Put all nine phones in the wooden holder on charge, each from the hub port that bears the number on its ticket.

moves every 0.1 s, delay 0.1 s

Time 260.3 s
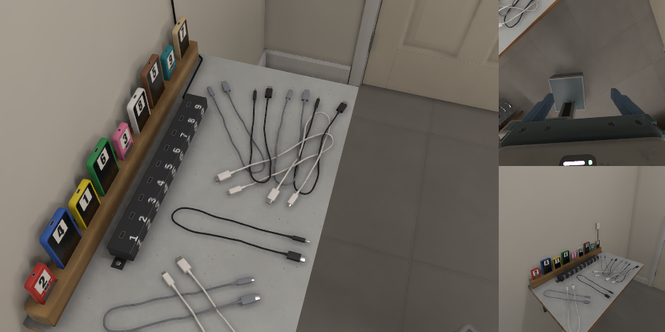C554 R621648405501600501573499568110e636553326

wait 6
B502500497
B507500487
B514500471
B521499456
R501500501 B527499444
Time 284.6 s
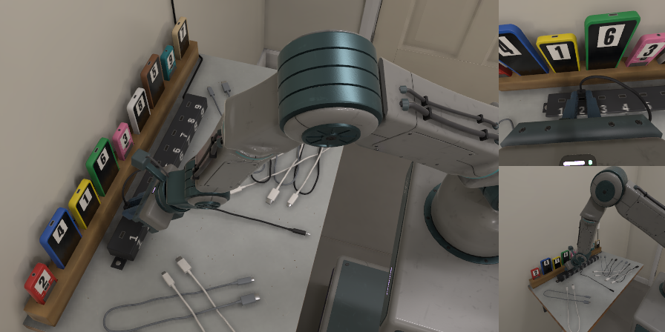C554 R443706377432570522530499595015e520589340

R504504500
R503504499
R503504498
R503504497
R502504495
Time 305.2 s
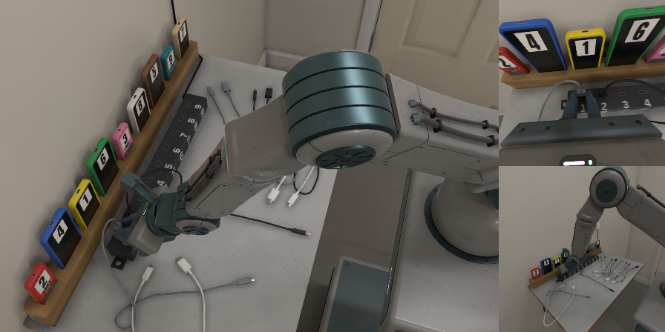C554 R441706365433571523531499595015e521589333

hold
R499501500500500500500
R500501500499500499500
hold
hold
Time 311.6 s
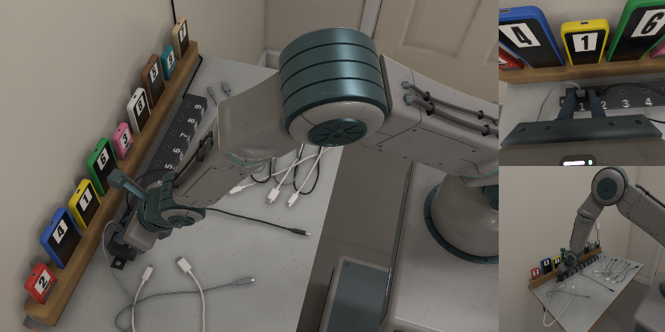C554 R441708366443580519530499595026e520588340

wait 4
R501500500
hold
hold
hold
R509496497500500500505
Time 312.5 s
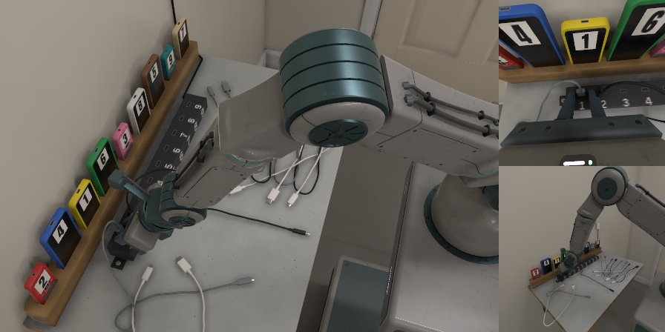C554 R441708365443580519530498595026e520588339

R519490495500500500503
R527480494
R532474494
R533472496500500499500
R532475497499500497500
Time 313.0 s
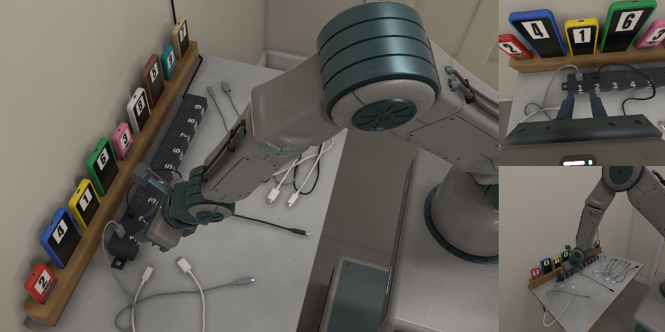C554 R454699363443580519530499595029e529579337

R529484500498501493500
R528493501497500489503
R526501502496500486500
R526504503495501484496
R526505503494500483500
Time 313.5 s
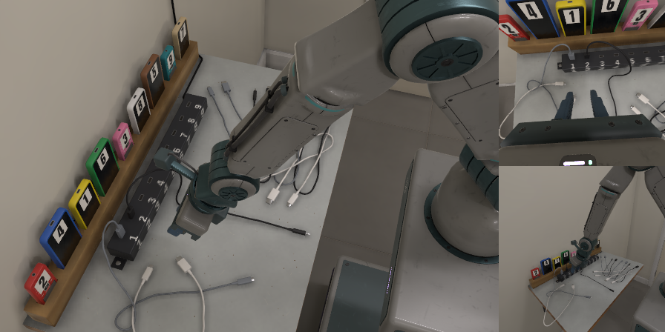C554 R470694363458589515530498595030e541568342

R527506503494500483500
R526505505495500484500
R525504504495500484500
R526504504495500484500
R526505504495500484503
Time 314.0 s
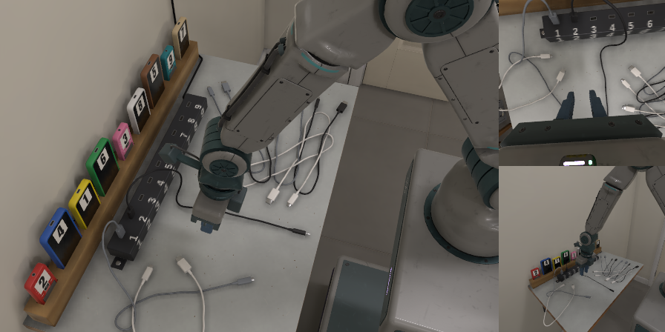C554 R484696365487599506530499595028e541566354

R526505503495500483500
R526504503495500483495
R526503504495500484500
R526503504495501484496
R526503504495501484500
